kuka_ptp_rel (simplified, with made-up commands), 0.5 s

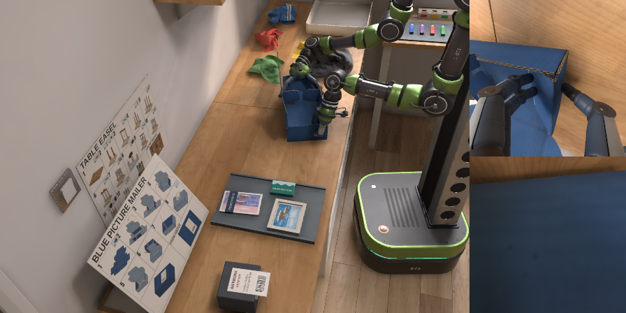R joints 20 7 65 73 -62 147, 522 -169 52, -2 84 -54, -100 -4 -3, 126, tips 0 -90 136, 12 85 139, -12 90 136. L joints -26 -2 95 -24 -89 -60, 474 52 57, 25 -34 -91, 6 94 -34, 38, tips 0 29 145, 12 -30 146, -12 -23 146. Torso joints 719. Base. Camera 618 1395 1221, 10 -71 -70, -99 -5 -10

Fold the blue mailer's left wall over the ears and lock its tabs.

R: SET_index({index_x 0.0, index_y -0.7, index_z 1.2})
R: SET_middle({middle_x 0.0, middle_y -1.3, middle_z 1.0})
L: PTP_REL {A1 -2.49, A2 -0.72, A3 -0.38, A4 -4.44, A5 0.95, A6 4.00}
L: GRIP(15.8)
L: SET_thumb({thumb_x 0.0, thumb_y -2.2, thumb_z 0.2})
L: SET_index({index_x 0.0, index_y 2.6, index_z 0.0})
L: SET_middle({middle_x 0.0, middle_y 5.1, middle_z 0.3})
